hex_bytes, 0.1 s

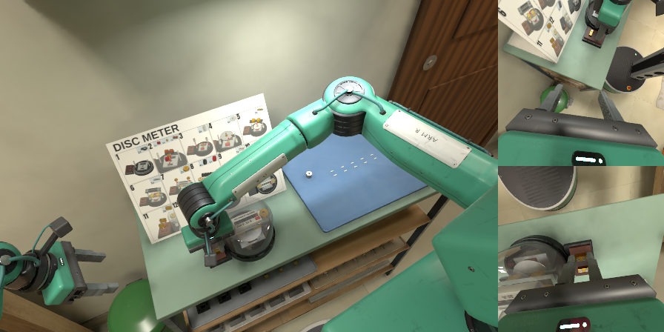R -138 718 330, 0 100 0, -92 0 -40, 23. L -347 606 235, 41 86 30, 59 0 -81, 71. Base. Camera 763, -5 76 64, 100 7 0

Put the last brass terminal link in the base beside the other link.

7FE7FF819800800800FFF8008008008008008005B2800800800
